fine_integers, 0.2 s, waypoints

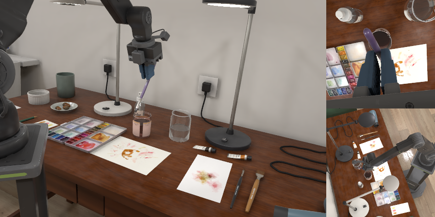R 382 303 227, 24 22 -95, 68 -73 0, 6. Camera 156 -500 406, 32 89 -33, 95 -31 8
38249,30310,22736,-27850,-10892,-4582,612

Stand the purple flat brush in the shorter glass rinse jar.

39352,34211,23221,-24548,-13699,-6612,24
